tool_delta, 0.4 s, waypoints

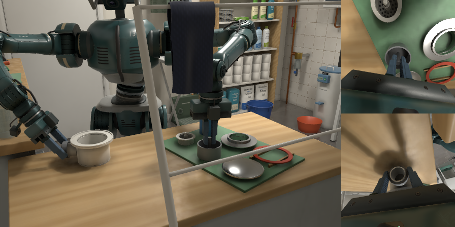R -321 409 859, 59 81 3, -6 0 100, 50. L 108 383 862, -1 100 -1, 99 1 15, 11. Base. Camera 444, -1 33 94, 100 2 0

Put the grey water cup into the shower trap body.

R500500500500500500494 L502488466500500500497 B500500500
